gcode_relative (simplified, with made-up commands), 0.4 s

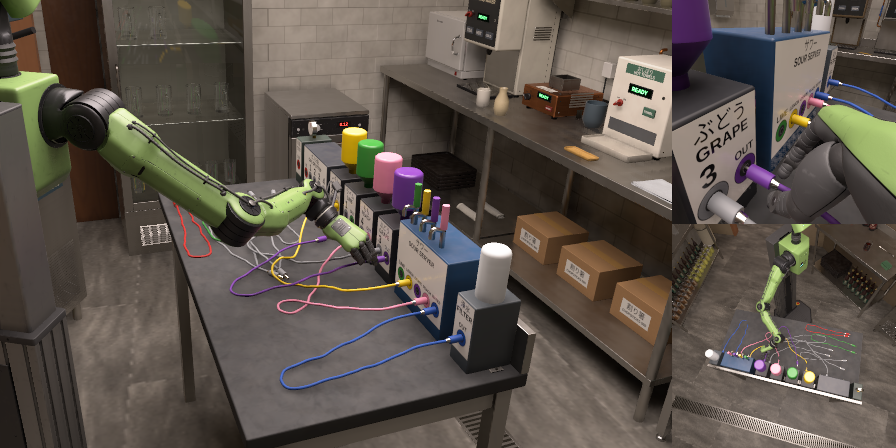R 369 -693 74, 27 -44 -85, -72 -68 12, 6, tips 15 32 124, 15 64 125, 7 43 74, -10 40 66. Base. Camera -1072 -839 845, 89 15 -42, 18 -98 4

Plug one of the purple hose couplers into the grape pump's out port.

G91 G1 X0.0 Y0.0 Z0.0 A0.0 B0.0 C0.0 S0.1
M100 (thumb) -0.1 5.5 0.0
M100 (index) 1.2 -6.1 0.1
